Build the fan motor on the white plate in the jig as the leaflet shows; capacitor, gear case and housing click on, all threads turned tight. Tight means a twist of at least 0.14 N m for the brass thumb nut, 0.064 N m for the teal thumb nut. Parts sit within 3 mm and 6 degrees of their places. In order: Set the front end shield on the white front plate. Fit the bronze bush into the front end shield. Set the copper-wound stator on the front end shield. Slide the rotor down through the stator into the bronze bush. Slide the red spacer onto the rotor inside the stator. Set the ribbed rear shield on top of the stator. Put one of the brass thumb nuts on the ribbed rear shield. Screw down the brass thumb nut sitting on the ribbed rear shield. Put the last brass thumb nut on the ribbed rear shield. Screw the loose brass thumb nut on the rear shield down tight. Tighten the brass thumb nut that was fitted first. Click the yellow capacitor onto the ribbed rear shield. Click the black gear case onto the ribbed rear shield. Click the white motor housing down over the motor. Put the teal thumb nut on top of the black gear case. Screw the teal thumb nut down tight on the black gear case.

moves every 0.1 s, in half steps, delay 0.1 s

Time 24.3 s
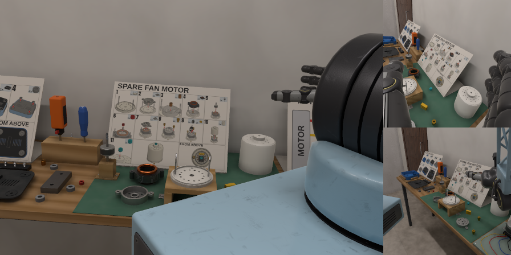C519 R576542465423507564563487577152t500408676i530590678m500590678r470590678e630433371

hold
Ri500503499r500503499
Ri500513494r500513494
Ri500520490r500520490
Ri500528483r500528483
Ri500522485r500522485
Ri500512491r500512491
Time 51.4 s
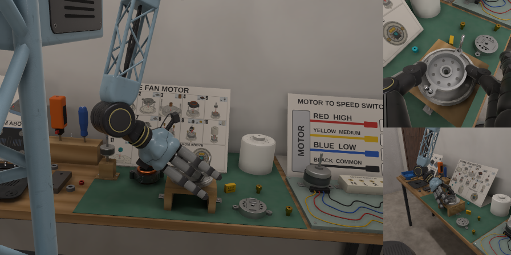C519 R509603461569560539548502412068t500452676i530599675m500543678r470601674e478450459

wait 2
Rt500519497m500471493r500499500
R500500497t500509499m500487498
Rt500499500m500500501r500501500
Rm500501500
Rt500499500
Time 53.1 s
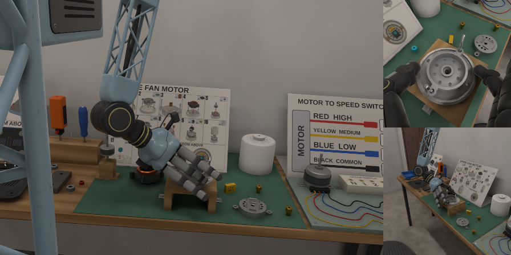C519 R509603460569561539548501412102t500438676i530616665m500564678r470622659e478450459

Ri500505496m500496500
Ri500505496
Ri500505496
Ri500505495
Ri500504496m500499500
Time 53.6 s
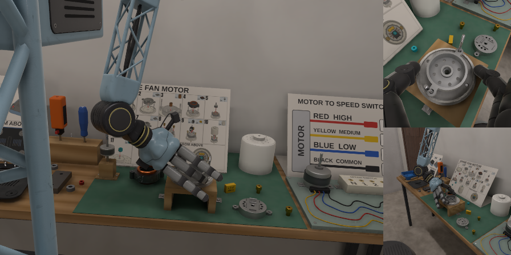C519 R509603460569561539548502412099t500438676i530621660m500560678r470625657e478450459

Ri500504496
Ri500504496
R500478500t500503500m500496500
R498450501498498501500t500507500m500492500
R476430508498494504500t500510500m500490500e489422489
R446426519498490504500t500510500m500489500e474416490
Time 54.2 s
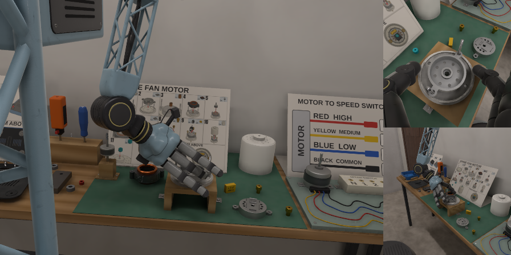C519 R508596461569561539549501413090t500442676i530620661m500555678r470625657e477440458

R421436528496486505500m500489500e457422493
R407450534495482506500t500506500m500488500e448434495
R401462536495480506500t500508500m500488500e446446496
R400472537493480508500t500510500m500488500e451454495
R397478537493478508500t500511500m500488500e454458495
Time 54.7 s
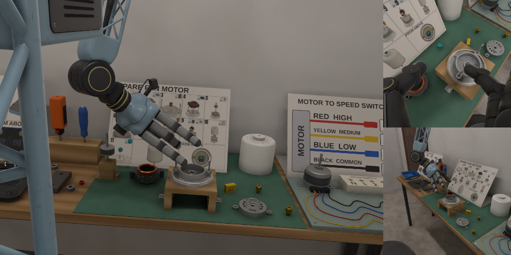C519 R485582468558567546561501421062t500453676i530620661m500538678r470625657e464423456

R397482537492476509500t500512500m500495500
R397486537492474509500t500512500m500495500
R395490538490474510500t500505499i500504496m500492498r500499501
R395494538490472510500t500501500i500505496m500499500r500500499e464472492
R395498538490472510500t500502500m500500501r500500499e470478493
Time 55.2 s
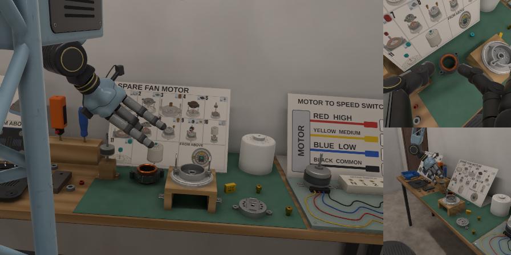C519 R457579478542574552577500436036t500467676i530619662m500526677r470624657e451414454

R398502538489472509500t500506499m500494499r500499500e465482494
R397504539489472509500t500516495i500499500m500477492r500497503e462484494
R395508538488472507500t500501500i500502498m500501500r500501500e462492496
R397514537488472507500t500498501i500504496
R398520538488472507500i500505496
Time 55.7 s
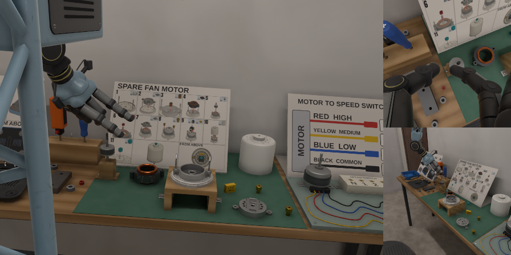C519 R429580488524582552591500458020t500474674i530619662m500518675r470624658e440411454

R398524538489474506500i500505496
R400532537488476504500e450522508
R403540534488476504500
R410552534490478503500
R418566531491480502500
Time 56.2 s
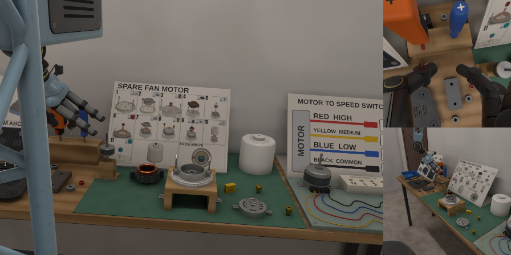C519 R402589498510588547598500479033t500470676i530623658m500527678r470625657e425419456

R433578524491482502500
R452584517494484502500e479578521
R475578510497490502500e496574521
R491562505498494501500e506564518
R498536501e509538511
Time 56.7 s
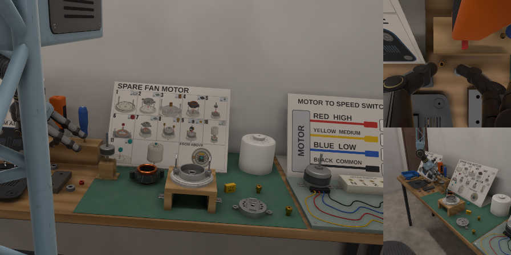C519 R388609503503591542600500492033t500470676i530623658m500527678r470625657e417437460

R502514499e509516505
Re506500501
hold
hold
R500504500500502500500t500504500m500496500
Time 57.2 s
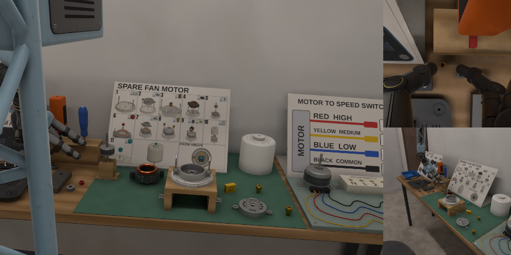C519 R388612502503591542600500493033t500470676i530623658m500527678r470625657e418439461

R498508501499504498500t500504499i500501499m500494498r500499500
R497510502496506498500t500500501i500502498m500500501r500500499
R495510504498508497500t500502500m500499500r500501499
R495510504499508498500t500508498i500501499m500489497r500499501
R497510502499508498500t500501500i500502498m500499500r500501500
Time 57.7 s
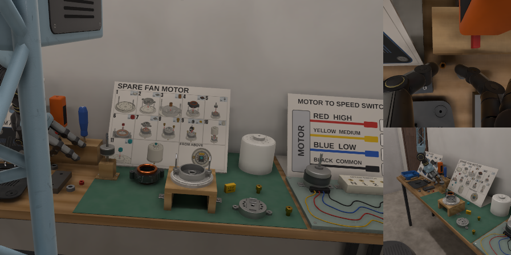C519 R387615503506591541599498488028t500473676i530623659m500524678r470625656e412441460

R497510502498508497500t500504499i500502498m500495499r500499501
R496510501498508497500t500498501i500504497m500505502r500501500
R496510501499506498500
R496512501499506498500i500502498
R498510504499508498500
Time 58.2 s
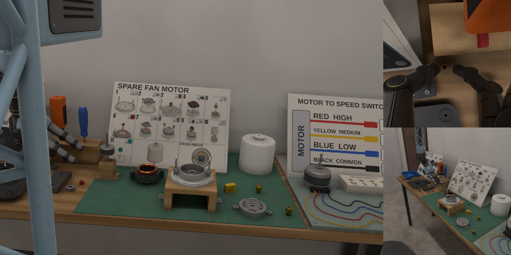C519 R386617503510592538598497482023t500475675i530624657m500522678r470625657e406443459

R497510502499506498500
R497510500499504498500
R500510500
R498510501
R500512500499502498500
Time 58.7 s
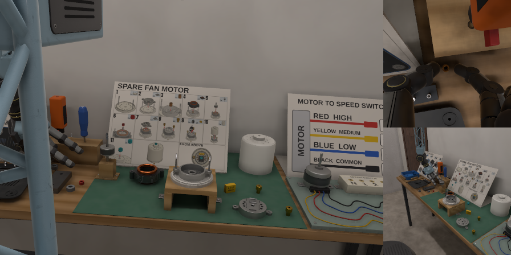C519 R386620504513592537597496478024t500475676i530625657m500523678r470624658e403446458

R500512500
R500508500
R502500499
hold
hold
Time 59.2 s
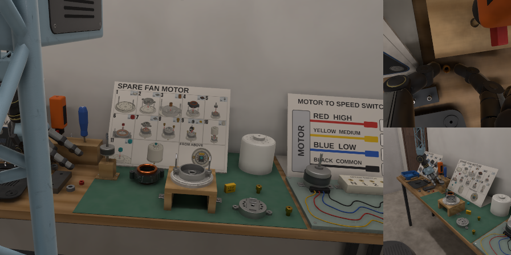C519 R386622504513592536597495477024t500475675i530625657m500523678r470624658e402447458

Rt500499501
hold
Rt500498501
R500500500t500502500m500498500
R501498502t500505500m500495500
hold
R500498500t500505500m500495500
Rt500505500m500495500
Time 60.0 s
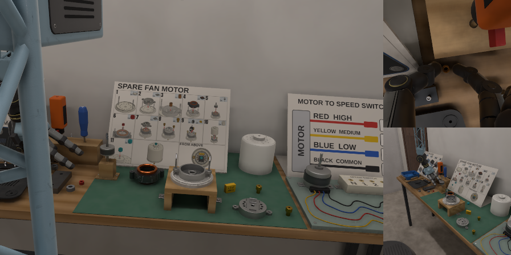C519 R386621504514592536597495477016t500479676i530625657m500518678r470624658e402447458

Rt500505500m500495500
Rt500505500m500495500
Rt500503499i500499501m500495498r500500499
Rt500506497i500494505m500488495r500497502
Rt500510495i500493506m500482492r500494505
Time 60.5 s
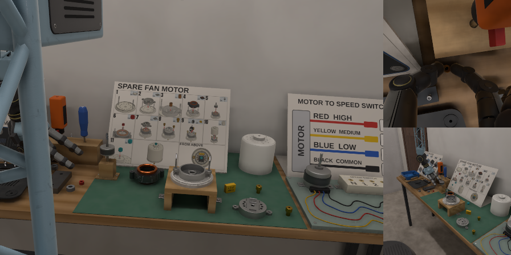C519 R386621504514592536597495477009t500483676i530624657m500515679r470622660e402447458

Rt500511495i500492506m500483492r500493505
Rt500512495i500492506m500482492r500494504
Ri500492506r500496503
R500490500i500492505r500499500
R502464499i500492505r500501499
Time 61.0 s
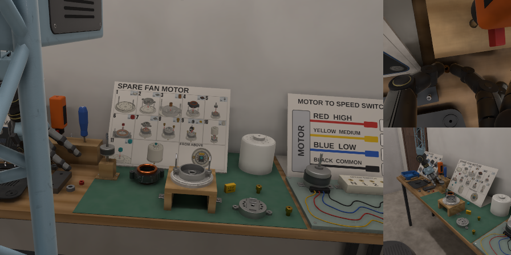C519 R386621504514592536597495477007t500484675i530612667m500514678r470607671e402446458

R506434498500502500500t500510496i500492505m500485494
R515410496500508500500t500505498i500492505m500490495e511416484
R528400491500512500500t500506498i500492505m500488495
R548402483500516500500i500494503m500487494
R566410477499516498500
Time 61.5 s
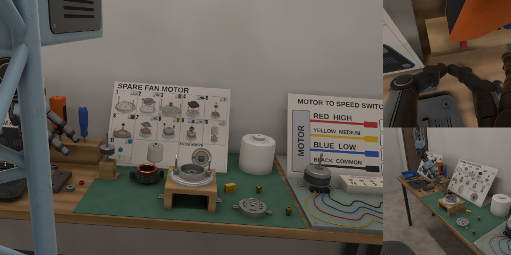C519 R390601502515592536596495471000t500488674i530600674m500510677r470603673e405424454

R582424472499518498500r500505497
R590436469499520498500i500498501e553432484
R597448466497522500500
R600458466498522501500
R603466463500524500500
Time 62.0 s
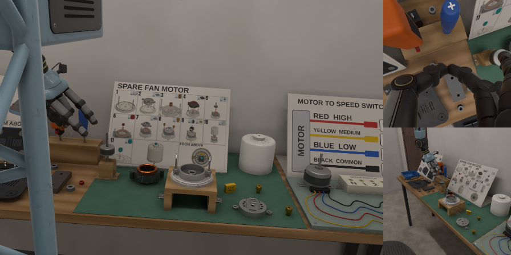C519 R410584496521592533590495457000t500488674i530596676m500510677r470607671e416409450

R605472462499524498500
R606478464499524498500t500507498i500499500m500486494
R606482464499524498500e562478492
R608488463499524498500t500505498i500499500m500489495e566484494
R608490463499524498500t500501500i500499500m500494498e565486493
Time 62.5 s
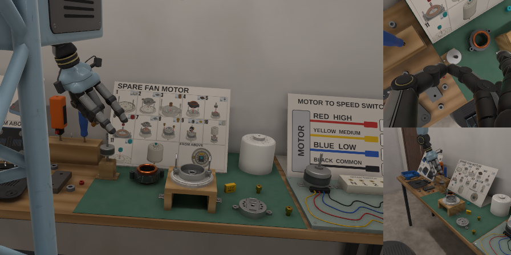C519 R437577486527592528579495439000t500489674i530595676m500510677r470608670e432400447

R608494463499524498500i500501499m500495498
R606498461500524500500i500502499r500501499
R606500461500522500500i500503499
R608502463499522498500
R606504464499520498500
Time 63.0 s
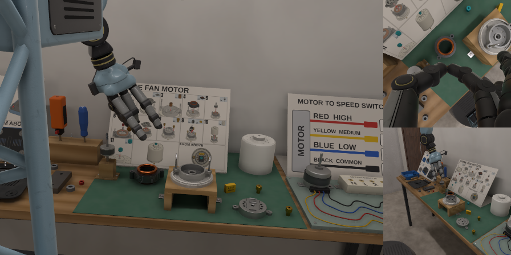C519 R469576475533592521563495422000t500488675i530597675m500510677r470605672e454398445

R605508462499520498500e578506490
R606512461500518500500e583510489
R608516463500518500500e581514488
R606520464500516500500
R594528468500512500500
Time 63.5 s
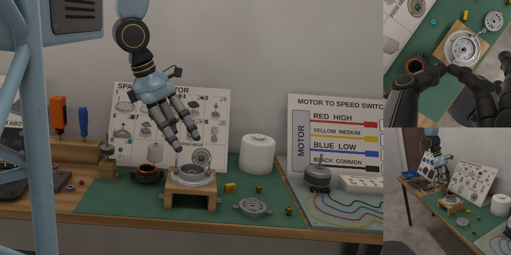C519 R497579465536592514548494413000t500488675i530597675m500510677r470604673e476401442

R566550477500508500500
R533566487
R509562495m500494497
R500542500t500504498i500499500m500492496
R499520498i500498501r500504497
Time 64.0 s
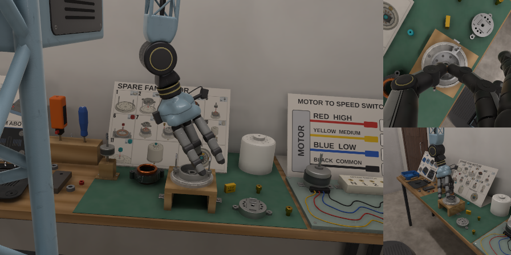C519 R510593461537592512544494410000t500488675i530597675m500510677r470604673e487414445

Rt500502499m500495498
R501500502i500501500r500505497
hold
R500500500500504500500r500506496
R500500500500512500500
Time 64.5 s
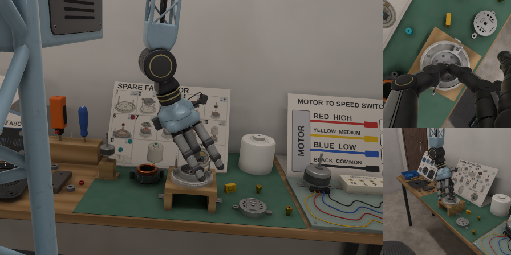C519 R510594461537592512544494410000t500488675i530597676m500510677r470606672e488415445

R500500500500520500500
R501500502500526500500m500494497
R500498503500530500500t500504498i500499500m500492496r500502498e462500516
R501498504499536498500t500505498i500498500m500490495e456502519
R500500503497538500500t500506498m500489495r500502498
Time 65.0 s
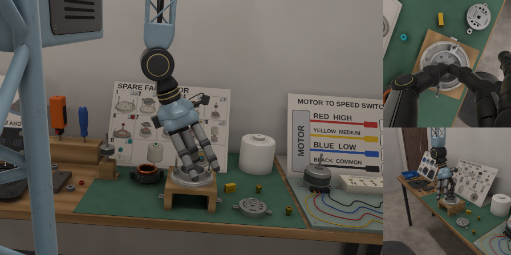C519 R510594462539592504523495403000t500488674i530596676m500510677r470605672e480415448

R500502503500540500500t500507497i500499500m500487494
R501500502500540500500m500486493
R501500502499538498500t500507497e518506497
R501500502497538500500t500508497m500484493
R501500502498536501500
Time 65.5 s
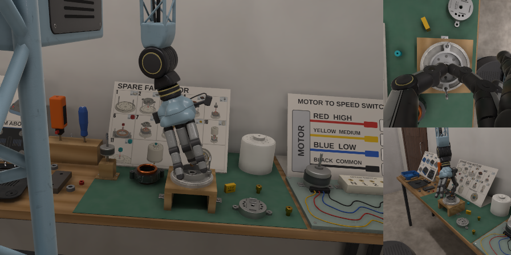C519 R510594462538592490487494401000t500489674i530595676m500510677r470602674e480417449

R501500502500532500500
R501500502500526500500
R501500502500520500500
R501500502500512500500
Rt500506498i500499501m500488494r500506496
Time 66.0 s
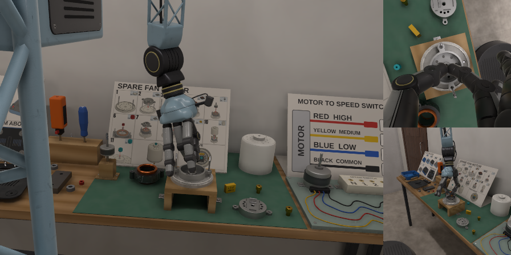C519 R510594462534592481463494407000t500489674i530595676m500509678r470602674e486419447

Rt500502500m500494497
Ri500501500
R502496499i500502499m500494497r500507496
R502484499
R500468500498498501500i500502499
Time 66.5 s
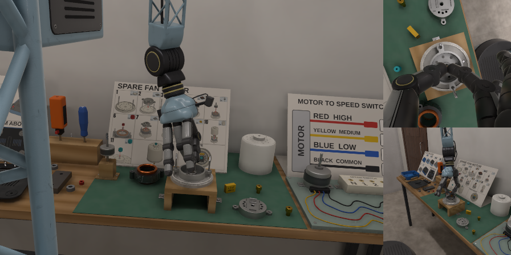C519 R510594462534592480463494407000t500488675i530596676m500510678r470604673e486417447

R496454501497496500500
R486446498494492499500
R468440497492488499500
R448448495489484499500t500504498m500493496
R425474492485480497500t500505498i500499500m500491496
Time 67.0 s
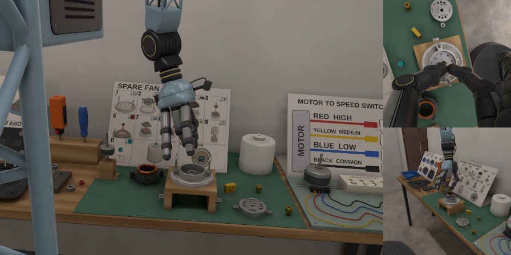C519 R506581462535591479469490405000t500488675i530597675m500510678r470607671e483406443

R408504492484478495500t500506497m500489495r500501499
R404534490482476493500t500507497i500499501m500487494
R410554491481474492500i500499501
R420568491483474491500t500503499i500498501m500492496r500503498
R427578493485476491500t500502499i500499500m500493497e426590552
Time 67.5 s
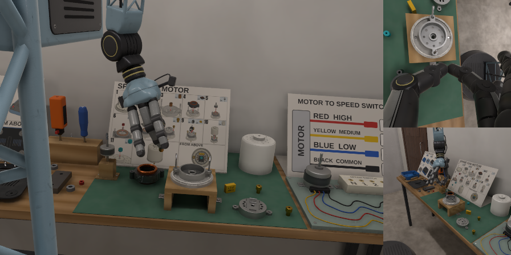C519 R483586459545585474490476403000t500489674i530596676m500510677r470604673e463417454

R437586493487478490500t500503499m500491496
R450590493488480491500t500504498m500489495
R464590495492482493500t500506498m500488495
R478582497495486494500t500507497m500486494
R490566497t500508497m500485493
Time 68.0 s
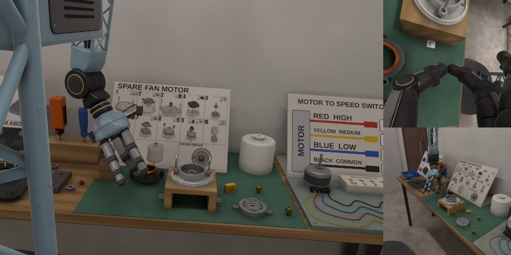C519 R470609458557579475505466406000t500489674i530595676m500510678r470604673e446444464

R497546500m500484492
R500522500500498500500
Rt500507497m500485493
Rt500504498i500499501m500491495
R500500500501500502500t500501499m500494497
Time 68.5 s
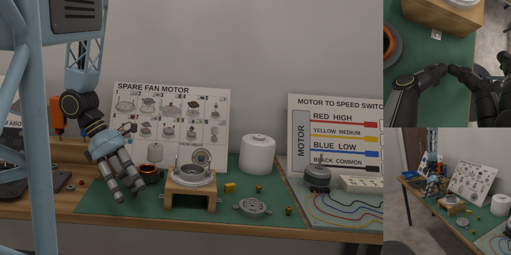C519 R469617457558577475506465406000t500489674i530595676m500510678r470605673e444450465

Ri500501500r500504497
Ri500502499
Rr500505497
R500504500
R500506500
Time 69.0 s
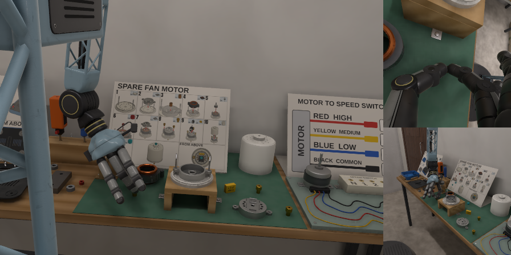C519 R469617458558578476507466406000t500488674i530596676m500510677r470605672e445450465

R500508500
R500506500
R502506499
R500504500
R500504500
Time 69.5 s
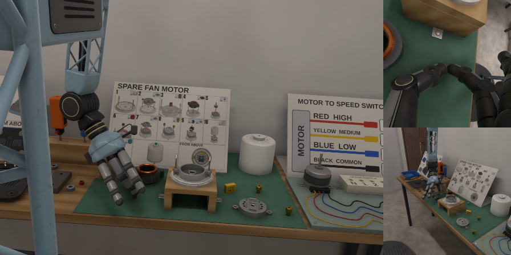C519 R469619457558578475507466406000t500488674i530596675m500510677r470608670e444452465

R500504500
hold
R500502500
R500504500
R500504500
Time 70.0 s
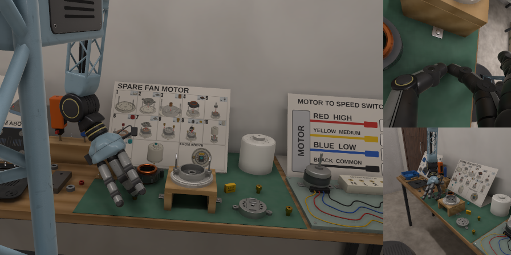C519 R469620457558578476507466406000t500488674i530596675m500510677r470608670e444453465

R500500500t500503499i500501499
Rt500504499i500500499m500492497
Ri500499500r500500499
Ri500499501
Ri500499501
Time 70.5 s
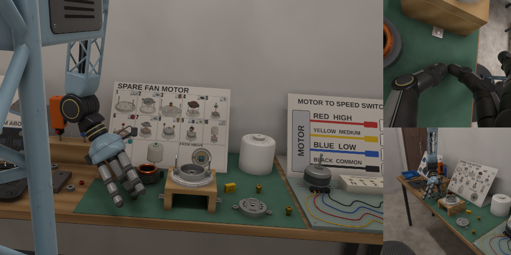C519 R469620457558578476507466406000t500489674i530596675m500510678r470606671e444452465

hold
hold
Rt500501500m500496499r500503498
Rt500499500i500501500m500501500r500501499
R500500500
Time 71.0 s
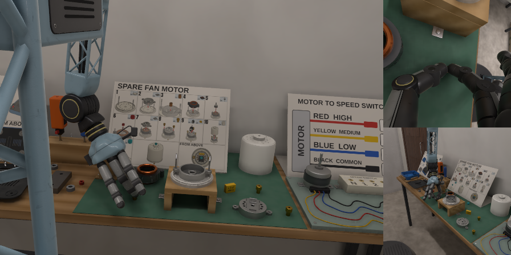C519 R469620457558578476507466406000t500488675i530596676m500510678r470601674e444452465

Rt500499500m500501500
Rt500499500i500499500m500501500
Rt500497500i500503498m500503500r500508495
Rt500492500i500508496m500508500r500509495
Rt500488501i500516491m500510500r500514491
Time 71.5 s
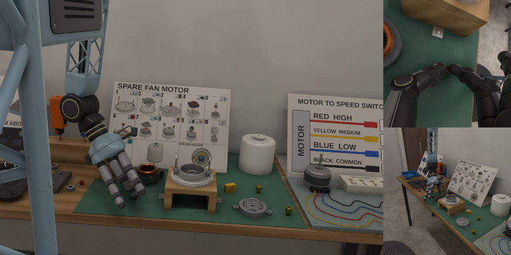C519 R469620457558578476507466406005t500485675i530599674m500514678r470600675e444452465

Rt500487501i500516490m500511500r500518488
Rt500490501i500516489m500509500r500513491
Ri500513491r500516488
Rt500494501i500509493r500510492
Rt500494501i500505496r500508493
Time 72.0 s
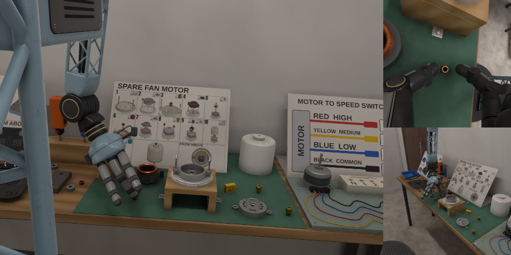C519 R469620457558578476506466406028t500475675i530622660m500526678r470620661e444452465

Rt500493501i500503497
Rt500493501r500503497
Rt500493501r500503497
Rt500493502r500504496
R498500501t500493502
R498498501t500493502
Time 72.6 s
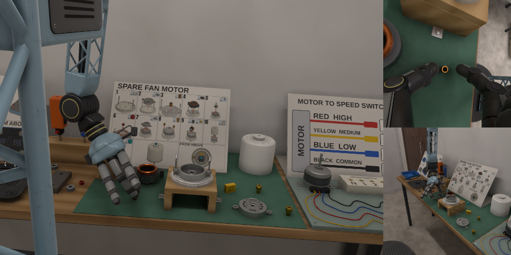C519 R469620457558578476506466406030t500473675i530625657m500526678r470622660e444452465

R501498502t500493502
R501496502
R500496500
R500492497501500502500t500497501
R500488497502498503500t500500501
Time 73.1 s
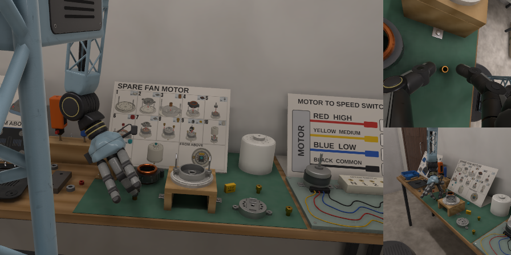C519 R469619458558578476507466406036t500467677i530625657m500526678r470622660e444450465

R503484498507496510500t500503499
R503482498511494517500t500505499
R505482496516492523500
R505484494518490527500
R504488492517490525500e497454490
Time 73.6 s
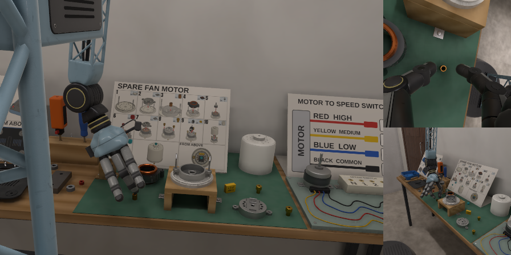C519 R469615457548587487516477404033t500470676i530625657m500526678r470622660e446439463

R504492495514492522500e504466492
R504494495513492520500e534476492
R505496494513492520500
R505498494513492520500
R503498498513494520500e617494478
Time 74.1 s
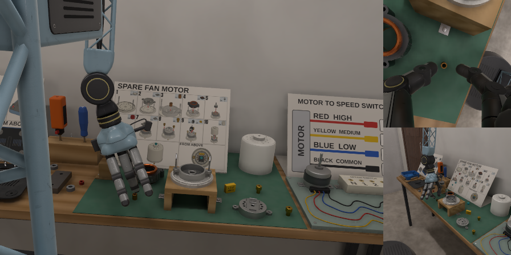C519 R470614456531595501526493404033t500471676i530625657m500526678r470622660e459432460

R500500500508496514500
hold
hold
hold
hold
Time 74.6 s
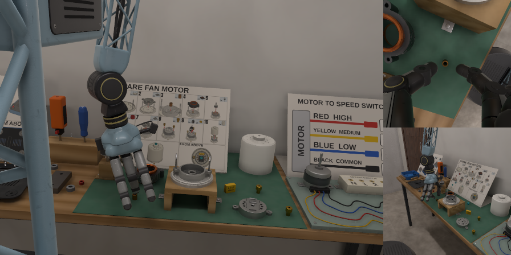C519 R470614456523597507529499404033t500471676i530625657m500526678r470622660e468432458

hold
R500502500t500504499m500497500r500503497
R501506502t500505499i500499501m500495499r500502498
R501510502t500514496i500495504m500481494r500499500
R501512502t500502500i500501500m500499500r500504497
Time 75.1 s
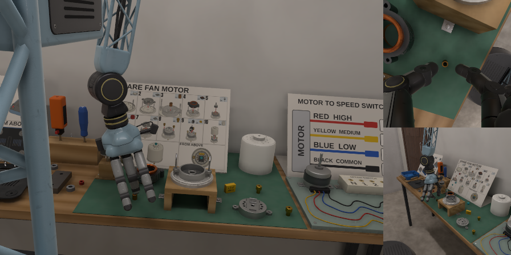C519 R470614456523597507529500404026t500474676i530624657m500523677r470621661e469433458

R501512502501500502500t500507498i500498502m500490497r500503497
R502512503t500496502i500502498m500508503r500506494
R502512503i500501499
R500510503r500503497
R498510501
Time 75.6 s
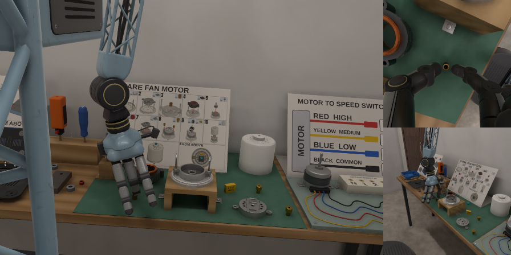C519 R471618457523597507529500404021t500477676i530624657m500521677r470619662e470436459

R500510500r500503497
R502512499t500499500r500503497
R500512500r500503497
R500510500
R500508500r500505496
